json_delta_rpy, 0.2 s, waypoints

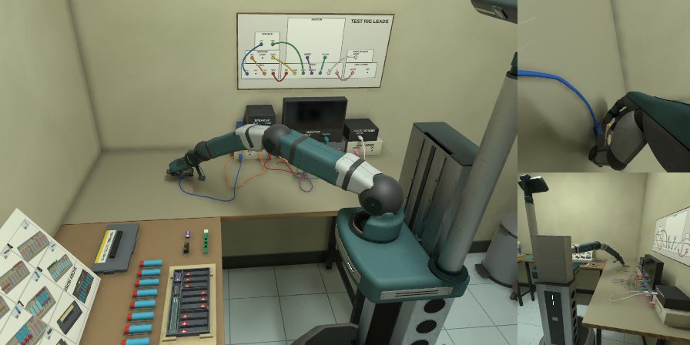R 643 -579 829, -5 -59 -81, 99 -11 2, 13, tips 17 27 106, 17 67 108, 6 43 74. Base. Camera 481 767 1633, -10 -85 -51, -99 11 2

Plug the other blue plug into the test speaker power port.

{"arm": {"position": {"x": 0.0, "y": -0.1, "z": -9.1}, "rotation": {"roll": -0.2, "pitch": 0.0, "yaw": -0.1}, "thumb": {"thumb_x": 0.0, "thumb_y": -0.5, "thumb_z": 0.4}, "index": {"index_x": -0.5, "index_y": 0.2, "index_z": 0.3}, "middle": {"middle_x": 0.0, "middle_y": 0.0, "middle_z": 0.1}}}
